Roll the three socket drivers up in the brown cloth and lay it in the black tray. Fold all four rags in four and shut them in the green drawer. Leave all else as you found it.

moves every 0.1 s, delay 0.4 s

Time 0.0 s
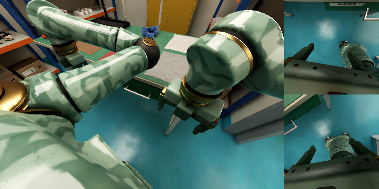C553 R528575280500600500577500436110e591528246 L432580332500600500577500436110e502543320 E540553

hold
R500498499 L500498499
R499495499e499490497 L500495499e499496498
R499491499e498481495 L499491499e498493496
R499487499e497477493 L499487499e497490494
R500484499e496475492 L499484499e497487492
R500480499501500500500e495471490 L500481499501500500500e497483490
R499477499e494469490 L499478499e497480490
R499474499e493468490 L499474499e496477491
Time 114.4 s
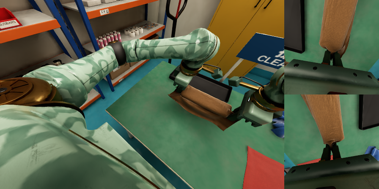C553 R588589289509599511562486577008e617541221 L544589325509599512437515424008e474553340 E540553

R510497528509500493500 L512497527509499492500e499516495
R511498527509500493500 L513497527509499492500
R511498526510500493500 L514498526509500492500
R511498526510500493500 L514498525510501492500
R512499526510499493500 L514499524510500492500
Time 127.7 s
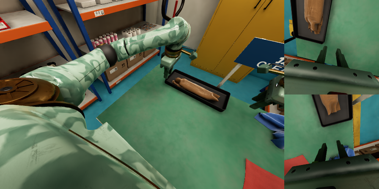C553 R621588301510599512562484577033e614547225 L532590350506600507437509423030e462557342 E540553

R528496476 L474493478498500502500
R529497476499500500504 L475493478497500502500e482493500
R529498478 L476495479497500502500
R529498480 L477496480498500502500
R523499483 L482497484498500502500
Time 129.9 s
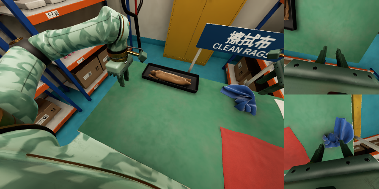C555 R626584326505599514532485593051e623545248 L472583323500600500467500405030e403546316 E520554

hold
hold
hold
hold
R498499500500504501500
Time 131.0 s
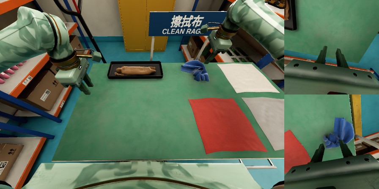C556 R587583363500599515508485599048e610544289 L443582309500600500501500400030e380545279 E500556

R495501503501518503497
R495502503501518503500
R495503503501517503500
R495503503501517503500
R495503503501518503497
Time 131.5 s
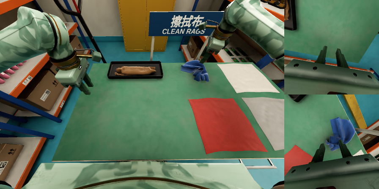C556 R584584364499599517541485590042e610544289 L443582309500600500501500400030e380545279 E500556

R495503504501518503500
R495504504501518503500
R495505504501517503500
R495505505501517503497
R495505505501518503500
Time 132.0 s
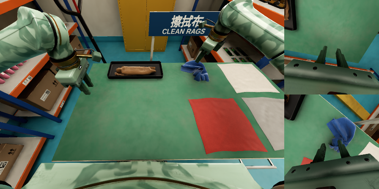C556 R581586366500598519570487571039e608544291 L443582309500600500501500400030e380545279 E500556

R494505505501518503500
R495506504501517503500
R496506505501517503497
R495507505501518503500
R495507505501518503500
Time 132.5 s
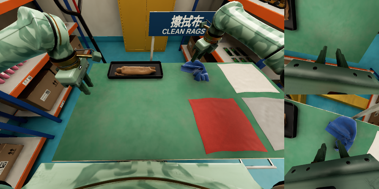C556 R578589369501598520590491543036e606544292 L443582309500600500501500400030e380545279 E500556

R495508506501518503500
R495508506501517502497
R495508505501517502500
R495509506502518503500
R495515507501517502500
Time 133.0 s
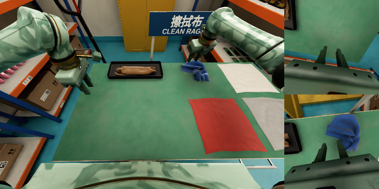C556 R576593372502598521599496511033e602545294 L443582309500600500501500400030e380545279 E500556

R496520509500515500500
R496523510500512498500 L500500500
R496523509500510498497
R498519506500508499500
R499512504501506500500
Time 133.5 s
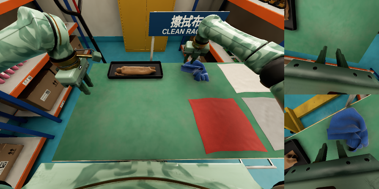C556 R573600376505598521598499478030e597547297 L443582309500600500501500400030e380545279 E500556

R499505502
hold
R500500500
hold
hold
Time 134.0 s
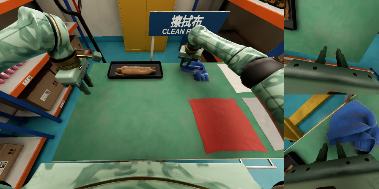C556 R572610380511597520593498463027e588551301 L443582309500600500501500400030e380545279 E500556

R500499499
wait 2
R500503499
R500506499
R501509499499500499500
R501511499
R500510499500500500500
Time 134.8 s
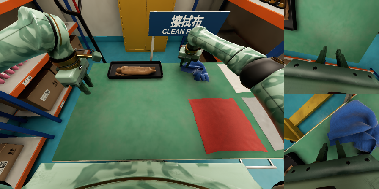C556 R572610380510597520593498463027e588551301 L443582309500600500501500400030e380545279 E500556

R500506500
R500502500
hold
R500500499
hold
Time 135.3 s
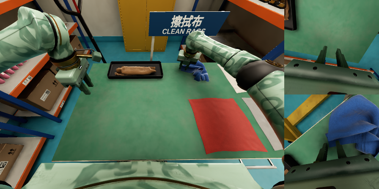C556 R572615380511597519593497463027e586554301 L443582309500600500501500400030e380545279 E500556

hold
R500500500
R500501500
R500501500
R500501500
hold
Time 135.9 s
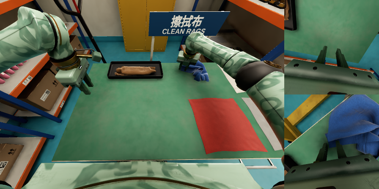C556 R572616380511597519593497463027e586554301 L443582309500600500501500400030e380545279 E500556

hold
R501501500
R501501499500500500496
R501502499
R502502499500500500497
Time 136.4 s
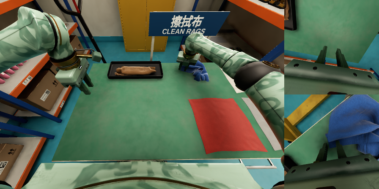C556 R572617380511597519593497463028e586555301 L443582309500600500501500400030e380545279 E500556

R503501499
R503502499500500500495
R503502498
R503502498500500500497
R503502499
R503502499500500500494
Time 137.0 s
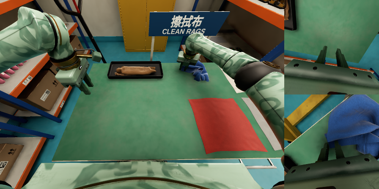C556 R573617380511597519593497463020e586555301 L443582309500600500501500400030e381545279 E500556

R504502498500500500494
R505502497500500500495
hold
hold
hold
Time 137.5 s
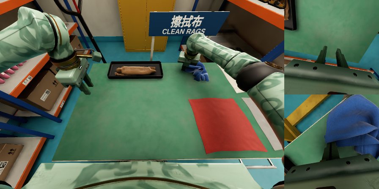C556 R574617380511597520593497463003e587555300 L443582309500600500501500400030e381545279 E500556

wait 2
R501494499501500500500
R501485497502500501500
R500475496503500501500
R499469495504499501500
R499466494505498500500
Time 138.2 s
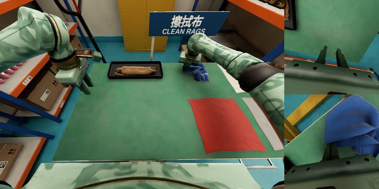C556 R575617379511597520593497463002e589555300 L443582309500600500501500400030e381545279 E500556

R499466493506498498500
R499466493506498498500
R498466493506498498500
R498467492506498498500
R497467491506498498500
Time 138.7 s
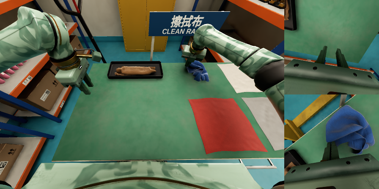C556 R575604377510596527593500464002e598550297 L443582309500600500501500400030e380545279 E500556

R497467491505498498500
R497467491505498498500
R496467491506498498500
R496468491507497498500
R494468490507496498500
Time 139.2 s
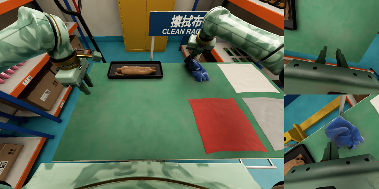C556 R574586373513591538595500468002e606543292 L443582309500600500501500400030e380545279 E500556

R493467490506496498500
R492468491506496499500
R491469491506497499500
R489469490506497498500
R487469490506496498500
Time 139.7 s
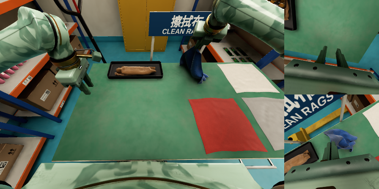C556 R571568368514586550596500473002e610537289 L443582309500600500501500400030e380545279 E500556

R486470490506496499500
R486470489507496499500
R484472488507495498500
R481474487507495498500
R479476487506496499500
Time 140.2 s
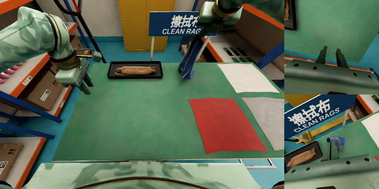C556 R566551363513579560598500480002e612530287 L443582309500600500501500400030e380545279 E500556

R477478487506496500500
R474481487505496500500
R473483487505496500500
R471485488504496500500
R471486489504496500500
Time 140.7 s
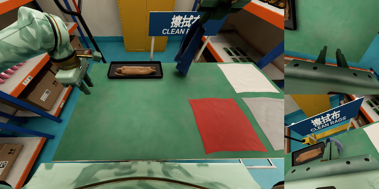C556 R556536357509570571599500487002e610523287 L443582309500600500501500400030e380545279 E500556

R470487490504497499500
R469489490504497499500
R468491490504496500500
R469493490504496500500
R475495492503497500500
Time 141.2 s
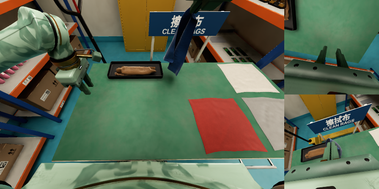C556 R541527350504564577600501495002e604516290 L443582309500600500501500400030e380545279 E500556

R483496494
R492498497
hold
R500500499
R500500499501500500500
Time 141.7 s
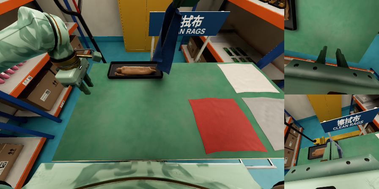C556 R525523346500558581600500500002e594510294 L443582309500600500501500400030e381545279 E500556

hold
hold
hold
hold
hold
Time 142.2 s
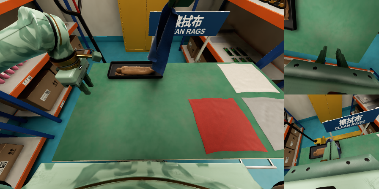C556 R523522345499558582600500501002e592509294 L443582309500600500501500400030e380545279 E500556

hold
hold
hold
hold
hold
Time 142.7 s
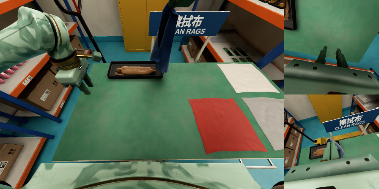C556 R523522345500557582600500501002e592509294 L443582309500600500501500400030e380545279 E500556

hold
hold
hold
hold
hold
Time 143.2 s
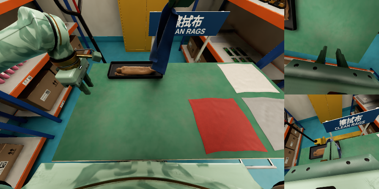C556 R523522345500557582600500501002e592509294 L443582309500600500501500400030e380545279 E500556

hold
hold
hold
hold
hold
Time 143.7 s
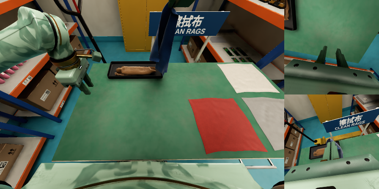C556 R523522345500557582600500501002e592509294 L443582309500600500501500400030e380545279 E500556

hold
hold
hold
hold
hold
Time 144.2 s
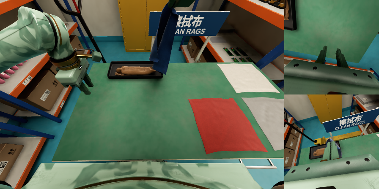C556 R523522345500557582600500501002e592509294 L443582309500600500501500400030e380545279 E500556

hold
hold
hold
hold
hold
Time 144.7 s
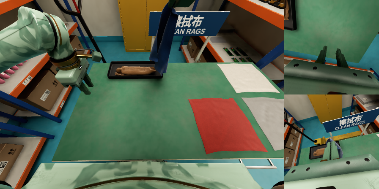C556 R523522345500557582600500501002e592509294 L443582309500600500501500400030e380545279 E500556

hold
hold
hold
hold
hold
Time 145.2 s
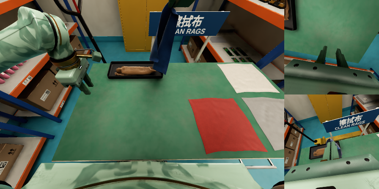C556 R523522345500557582600500501002e592509294 L443582309500600500501500400030e380545279 E500556

hold
hold
hold
hold
hold
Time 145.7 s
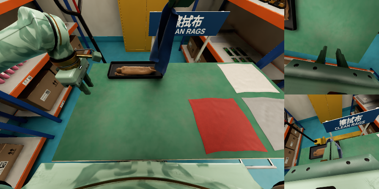C556 R523522345500557582600500501002e592509294 L443582309500600500501500400030e380545279 E500556

hold
hold
hold
hold
hold
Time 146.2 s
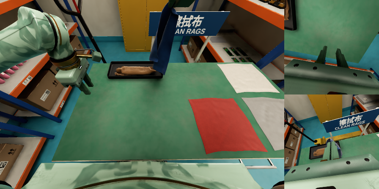C556 R523522345500557582600500501002e592509294 L443582309500600500501500400030e380545279 E500556

hold
hold
hold
hold
hold
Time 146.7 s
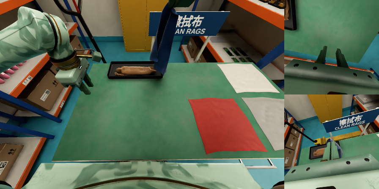C556 R523522345500557582600500501002e592509294 L443582309500600500501500400030e380545279 E500556

hold
hold
hold
hold
hold
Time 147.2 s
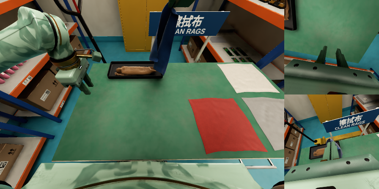C556 R523522345500557582600500501002e592509294 L443582309500600500501500400030e380545279 E500556

hold
hold
hold
hold
hold
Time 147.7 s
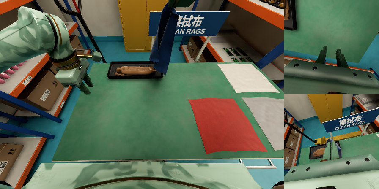C556 R523522345500557582600500501002e592509294 L443582309500600500501500400030e380545279 E500556

hold
hold
hold
R500499500499497497500
R500499500499494494500
R500500501499492491500
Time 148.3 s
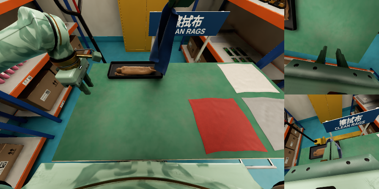C556 R523522345500557582600500501002e592509294 L443582309500600500501500400030e380545279 E500556

R500500501499491489500
R499500501498490489500
R499500501498489488500
R500500501499489488500
R500500501499489488500
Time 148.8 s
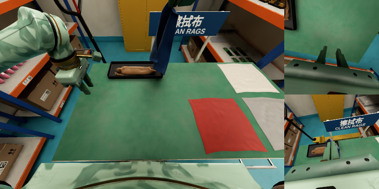C556 R523523345498559581599492508002e592510295 L443582309500600500501500400030e380545279 E500556

R500500501498490488500
R499499501498490488500
R499499500499489488500
R500500500499489488500
R500500501498490488500
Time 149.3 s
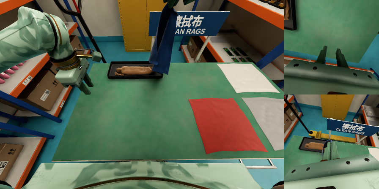C556 R523523346496562579591471528002e592512295 L443582309500600500501500400030e380545279 E500556

R500500501498490488500
R500500501498490488500
R500500501498489489500
R500499501499489489500
R500499501499490488500
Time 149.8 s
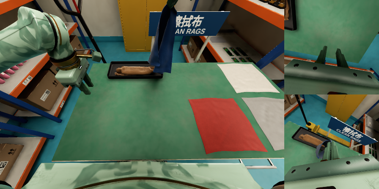C556 R522523347495565576575453546002e591513296 L443582309500600500501500400030e380545279 E500556

R500500501499490488500
R500500501498489488500
R501500501498489488500
R500500501499490488500e495503503
R500499501499490488500
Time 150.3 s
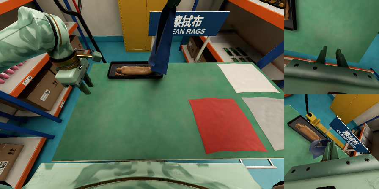C556 R522523348495569572553440561002e590513297 L443582309500600500501500400030e380545279 E500556

R500499501498490488500
R500500501498489488500
R500500501499490489500
R501500500499492491500
R501499500499494493500
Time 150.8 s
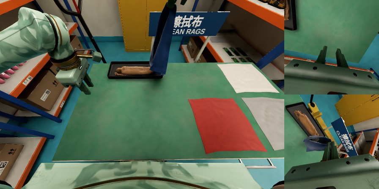C556 R522524349497572569525433570002e587515299 L443582309500600500501500400030e381545279 E500556

hold
hold
hold
hold
B498500500
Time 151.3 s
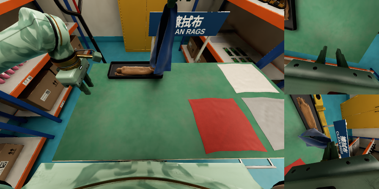C556 R523524350499574567500433574002e585515299 L443583309500600500501500400030e380545279 E500556

B488500500
R500499498 B473500500
B459500500
B449500500
B444500500
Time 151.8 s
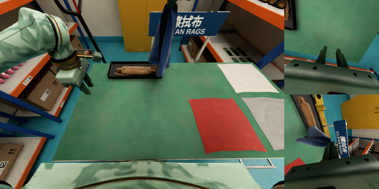C556 R523524350499575567499433574002e585515299 L443583309500600500501500400030e380545279 E500556

B444500500
B450500500
B460500500
B474500500
B489500500
